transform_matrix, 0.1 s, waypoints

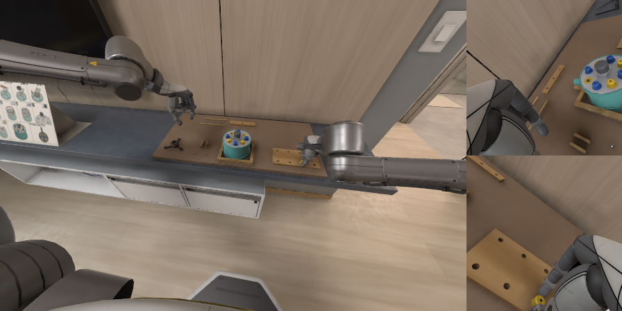R 576 -192 39, 3 0 -100, 100 -3 3, 3, tips 16 37 135, 17 66 136, 7 47 80, -11 43 71. L 596 260 169, 0 0 -100, -85 52 0, 19, tips 14 -26 134, 16 -75 135, 7 -47 80, -11 -43 72. Base. Head 9 45. Camera 134 13 479, 69 11 -71, 15 -99 0
right matrix: 0.030 0.999 0.025 0.576 1.000 -0.029 -0.002 -0.192 -0.001 0.025 -1.000 0.039; gripper: 0.003; thumb: 0.016 0.037 0.135; index: 0.017 0.066 0.136; middle: 0.007 0.047 0.080; ring: -0.011 0.043 0.071
left matrix: -0.519 -0.855 -0.004 0.596 -0.855 0.519 0.002 0.260 0.000 0.005 -1.000 0.169; gripper: 0.019; thumb: 0.014 -0.026 0.134; index: 0.016 -0.075 0.135; middle: 0.007 -0.047 0.080; ring: -0.011 -0.043 0.072
base: 0.000 0.000 0.000
head: 0.154 0.789

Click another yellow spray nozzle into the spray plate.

right matrix: 0.032 0.999 0.016 0.576 0.999 -0.032 0.003 -0.192 0.003 0.016 -1.000 0.038; gripper: 0.000; thumb: 0.017 0.042 0.133; index: 0.017 0.063 0.134
left matrix: -0.525 -0.851 -0.002 0.596 -0.851 0.525 -0.003 0.259 0.004 0.000 -1.000 0.169; index: 0.016 -0.076 0.135; ring: -0.011 -0.043 0.071
head: 0.157 0.788
